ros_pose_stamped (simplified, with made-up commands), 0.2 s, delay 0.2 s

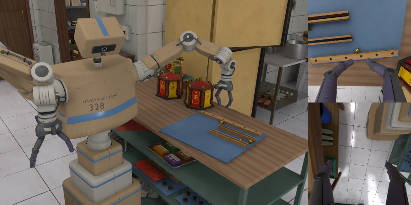R 290 -373 189, 0 0 -100, 0 100 0, 126, tips 0 -74 146, 0 74 147. L 336 619 129, -1 0 -100, -100 4 1, 28, tips 0 23 146, 0 -22 147. Base. Camera 1220 -751 790, -67 63 -38, 68 73 1
right_pose: {position: {x: 0.2897, y: -0.3726, z: 0.1894}, orientation: {x: 0.000, y: -1.000, z: 0.000, w: 0.001}}
right_gripper: {position: 0.1261}
right_thumb: {thumb_x: 0.0000, thumb_y: -0.0744, thumb_z: 0.1461}
right_index: {index_x: 0.0000, index_y: 0.0736, index_z: 0.1467}
left_pose: {position: {x: 0.3358, y: 0.6193, z: 0.1295}, orientation: {x: 0.694, y: -0.720, z: -0.001, w: 0.003}}
left_gripper: {position: 0.0285}
left_thumb: {thumb_x: 0.0000, thumb_y: 0.0229, thumb_z: 0.1462}
left_index: {index_x: 0.0000, index_y: -0.0222, index_z: 0.1466}
base: {forward: 0.0000, left: 0.0000, turn_left: 0.000}

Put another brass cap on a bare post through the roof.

right_pose: {position: {x: 0.2897, y: -0.3720, z: 0.1895}, orientation: {x: 0.000, y: -1.000, z: 0.000, w: 0.000}}
left_pose: {position: {x: 0.3418, y: 0.6200, z: 0.0583}, orientation: {x: 0.697, y: -0.717, z: 0.000, w: 0.000}}
left_gripper: {position: 0.0288}
left_thumb: {thumb_x: 0.0000, thumb_y: 0.0221, thumb_z: 0.1462}
left_index: {index_x: 0.0000, index_y: -0.0225, index_z: 0.1467}
